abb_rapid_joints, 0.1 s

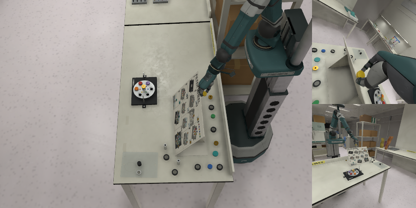R joints -36 15 133 -6 0, 428 283 1219, 3 2 -100, 81 58 4, 12, tips 15 28 124, 15 64 125, 7 45 63. Torso joints 899. Base. Camera 649 1154 2565, 3 -52 -85, -100 4 -6
MoveAbsJ [-35.6,14.5,132.9,-6.5,0.2], vmax, fine, tool0;
g_MoveTo 12.1;
Set_thumb [15.0,27.6,124.2];
Set_index [15.3,64.3,125.2];
Set_middle [6.6,45.0,62.6];
Set_torso [898.9];
Set_base [0.0,0.0,0.0];

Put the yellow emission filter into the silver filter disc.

MoveAbsJ [-30.1,17.0,127.5,-3.6,0.2], vmax, fine, tool0;
g_MoveTo 0.0;
Set_thumb [15.6,37.8,122.0];
Set_index [17.1,54.4,123.0];
Set_middle [6.5,44.5,63.3];
Set_base [0.2,0.0,0.0];
